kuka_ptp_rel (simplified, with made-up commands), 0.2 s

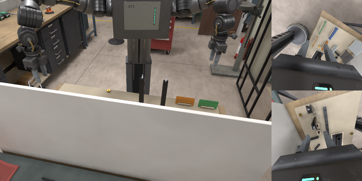R joints 124 51 -136 84 -74 23 42, 531 -506 1171, 0 1 -100, -97 24 0, 46. L joints 135 54 -132 128 -72 17 67, 410 379 1184, 0 0 -100, 100 0 0, 50. Torso joints 886. Base. Camera 1350 -84 1722, -79 3 -62, 3 100 1

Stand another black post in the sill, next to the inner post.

R: PTP_REL {A1 -0.14, A2 0.19, A3 -0.38, A4 -1.67, A5 -0.21, A6 0.33, A7 -1.86}
L: PTP_REL {A1 0.05, A2 0.11, A3 -0.03, A4 0.04, A5 -0.03, A6 -0.02, A7 -0.06}
